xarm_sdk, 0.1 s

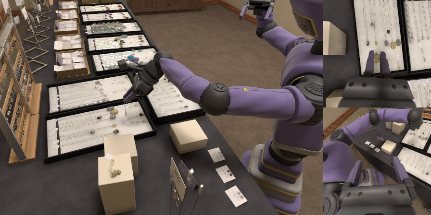R 272 -86 376, 4 90 -44, 99 -8 -8, 68. L 572 239 142, 53 40 -75, 59 -80 0, 12. Camera 216 745 614, 31 -70 -64, -90 -44 4
right.set_servo_cartesian([272.0, -85.8, 376.5, -169.9, -63.4, 76.4])
right.set_gripper_position(850)
left.set_servo_cartesian([572.2, 239.3, 141.6, -179.8, -41.6, 36.3])
left.set_gripper_position(153)

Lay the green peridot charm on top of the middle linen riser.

right.set_servo_cartesian([272.0, -85.4, 376.5, -170.1, -63.4, 76.5])
left.set_servo_cartesian([568.6, 289.6, 152.4, -179.9, -43.6, 42.9])
left.set_gripper_position(0)
